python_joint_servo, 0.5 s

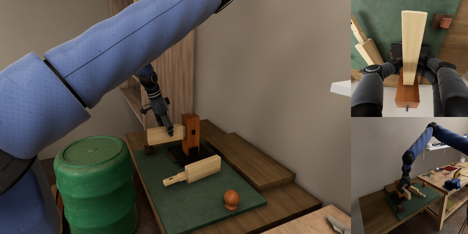R joints 118 7 -117 111 -69 4 122, 709 67 157, 27 -12 -96, 37 93 -1, 24, tips 0 -23 176, 15 24 178, -15 24 178. Torso joints 719. Base. Camera 104 -658 606, 62 69 -38, 74 -68 -2
arm.servo_j([2.067, 0.120, -2.040, 1.932, -1.202, 0.073, 2.126])
arm.gripper.move(0.024)
arm.move_thumb(0.000, -0.023, 0.176)
arm.move_index(0.015, 0.024, 0.178)
arm.move_middle(-0.015, 0.024, 0.178)
torso.move(0.719)
base.move(0.000, 0.000, 0.000)

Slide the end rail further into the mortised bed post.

arm.servo_j([2.064, 0.126, -2.046, 1.915, -1.202, 0.073, 2.104])
arm.gripper.move(0.009)
arm.move_thumb(0.000, 0.000, 0.167)
arm.move_index(0.015, 0.007, 0.172)
arm.move_middle(-0.015, 0.006, 0.172)
